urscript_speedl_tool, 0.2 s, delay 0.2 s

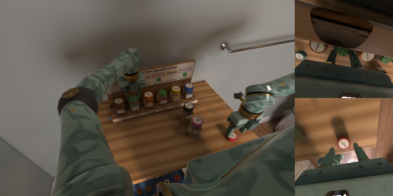R 364 555 362, 0 100 0, 96 0 28, 59. L -77 499 525, 0 100 1, 96 -1 28, 36. Base. Camera 609, -2 69 72, 100 2 0

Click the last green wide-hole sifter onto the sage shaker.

speedl(in_tool([0.000, 0.000, 0.000, 0.00, 0.00, 0.00]), a=5) # right
rq_move(117) # right
speedl(in_tool([-0.003, -0.004, -0.026, 0.00, 0.00, 0.00]), a=5) # left
rq_move(197) # left
set_base([0.000, 0.000, 0.00])
